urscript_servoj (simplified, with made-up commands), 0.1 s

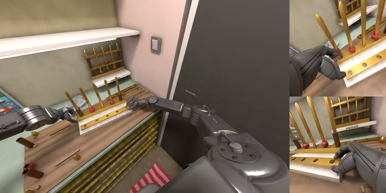R joints 45 45 -63 75 137 -20 -20, 615 -154 56, 7 84 -54, 99 3 16, 22, tips 12 21 105, 20 51 104, 5 61 106, -8 36 47, -18 35 43. L joints 105 45 -123 102 59 -38 88, 592 159 144, 3 -30 -95, -100 -9 0, 41, tips 12 -13 104, 20 -66 105, 5 -66 105, -8 -34 55, -18 -33 50. Torso joints 734. Base. Camera 129 -39 591, 66 -34 -67, -46 -89 0
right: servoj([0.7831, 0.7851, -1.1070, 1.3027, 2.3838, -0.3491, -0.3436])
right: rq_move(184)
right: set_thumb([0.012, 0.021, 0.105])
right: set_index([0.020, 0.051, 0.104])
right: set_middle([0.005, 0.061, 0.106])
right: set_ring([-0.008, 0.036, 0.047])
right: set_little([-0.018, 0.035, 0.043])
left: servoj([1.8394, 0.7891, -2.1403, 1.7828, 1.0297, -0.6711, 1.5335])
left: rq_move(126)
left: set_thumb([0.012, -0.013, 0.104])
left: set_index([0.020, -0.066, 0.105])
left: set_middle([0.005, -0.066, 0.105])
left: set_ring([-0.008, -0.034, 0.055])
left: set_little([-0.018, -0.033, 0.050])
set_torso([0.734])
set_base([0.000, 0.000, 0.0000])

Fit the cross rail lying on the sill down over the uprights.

right: servoj([0.7395, 0.7572, -1.0588, 1.2787, 2.4029, -0.3626, -0.3975])
right: rq_move(231)
right: set_thumb([0.012, 0.024, 0.104])
right: set_middle([0.005, 0.058, 0.105])
left: servoj([1.7132, 0.7744, -2.1375, 1.7342, 0.8725, -0.6099, 1.6187])
left: rq_move(125)
left: set_thumb([0.013, -0.012, 0.104])
set_base([0.000, 0.000, -0.0001])
